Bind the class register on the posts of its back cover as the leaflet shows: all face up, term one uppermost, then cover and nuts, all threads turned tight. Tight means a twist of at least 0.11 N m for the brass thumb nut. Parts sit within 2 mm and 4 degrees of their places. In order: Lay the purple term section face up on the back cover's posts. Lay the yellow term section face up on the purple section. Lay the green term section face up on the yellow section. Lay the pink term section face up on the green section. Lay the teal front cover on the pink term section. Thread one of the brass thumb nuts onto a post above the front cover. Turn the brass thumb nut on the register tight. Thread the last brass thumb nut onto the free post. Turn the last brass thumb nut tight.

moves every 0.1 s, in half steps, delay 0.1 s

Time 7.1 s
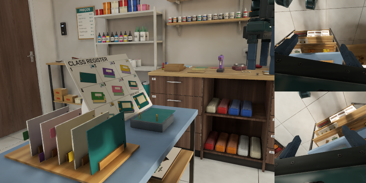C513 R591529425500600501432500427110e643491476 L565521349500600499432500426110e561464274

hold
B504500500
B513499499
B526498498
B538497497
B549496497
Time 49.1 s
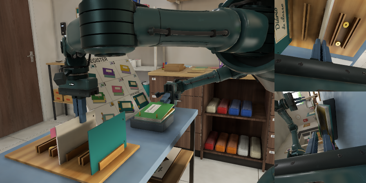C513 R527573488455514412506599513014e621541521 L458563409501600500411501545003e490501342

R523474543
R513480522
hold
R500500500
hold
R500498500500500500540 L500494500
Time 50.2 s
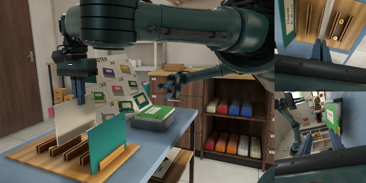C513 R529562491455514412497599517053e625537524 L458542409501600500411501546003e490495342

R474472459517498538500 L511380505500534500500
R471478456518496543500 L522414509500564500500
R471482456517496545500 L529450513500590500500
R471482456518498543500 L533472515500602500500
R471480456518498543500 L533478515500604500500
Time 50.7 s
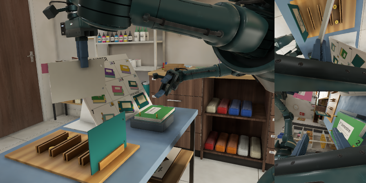C513 R521556480453510412459585532064e621540521 L464521412500600500458500591003e490490345

R471480456518496543500 L536482514500604500500
R471480456518496543500 L536486514501604498500
R471480456517498545500 L533494515501604498500
R473482457517498545500 L533504515500602500500e500498500
R473482457518496543500 L534516513500602500500
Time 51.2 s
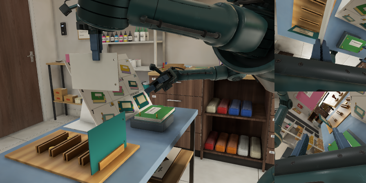C513 R513550467453505412427554542064e613544516 L474519415500600500553500585003e489489347

R471480456518498543500 L534524513500604500500
R471480456518498543500 L533532515500604500500
R474482455519496541500 L533536515500604500500
R476484463517498538500 L535536516500604500500e498508499
R480486469513498531500 L534534513501600498500e499504502
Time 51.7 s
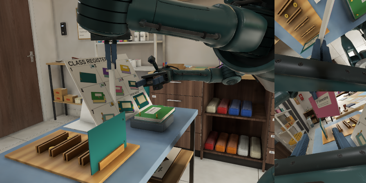C513 R505545455454502411412513545064e605547509 L483527419499600499600501501003e488492347

R485490477509498522500 L528528512501582498500
R490492484505500516500 L520522508500562500500
R495498493504500509500 L511512505500534500500
R499500497
hold
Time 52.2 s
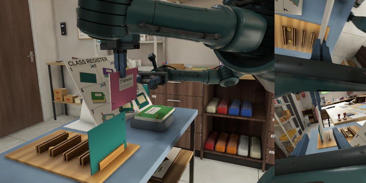C513 R503544452455501411411499545064e602547506 L488532421500600500589500455003e488493348

R500500500
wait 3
R499500502
hold
R500500500
hold
hold
R485500472498500499460
R470500444498500499460
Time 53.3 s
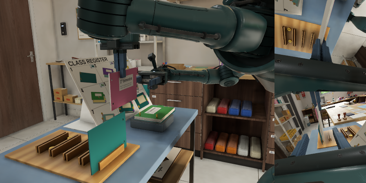C513 R501544450455501411411499545063e600547505 L488532421500600500590500455003e488493348

R468500439500500500460
R475498451500500500460
R487500473500500500460
R496500491500500500464
hold
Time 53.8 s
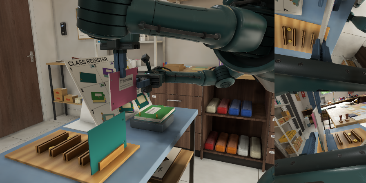C513 R496544439455500410410499545018e594547499 L488532421500600500590500455003e488493348

hold
hold
hold
hold
hold
L500500500500500500525
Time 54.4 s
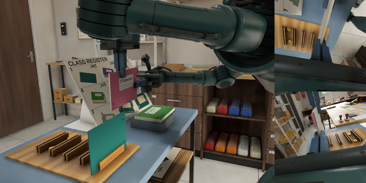C513 R496544439455500411411500545003e594547499 L488532421500600500589500455003e488493348

hold
hold
hold
hold
hold
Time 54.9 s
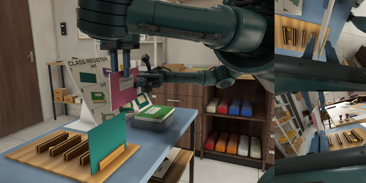C513 R496544439455501410410500544003e594547499 L488532421500600500589500455028e488493348

R504502509 L494492486500494500500
R512508524 L483478462500482500500
R520516540496500491500e526500524 L481480454500456500500
R528520550488502476500 L489500465500422500500
R534522556483502460500 L496516478500402500500
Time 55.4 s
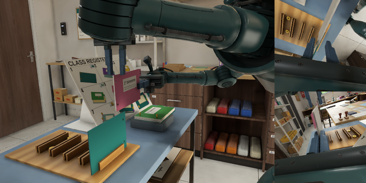C513 R500547447455501411411509545003e599548504 L485530413500600500599500488028e491495341

R535524554477502448500 L498520479500396500500
R534522551473502443500 L498520479500396500500
R535522550473502443500 L498522479498396499500e511502479
R535522550474502442500 L496522478498394499500
R534522551474502442500 L498520479500394500500
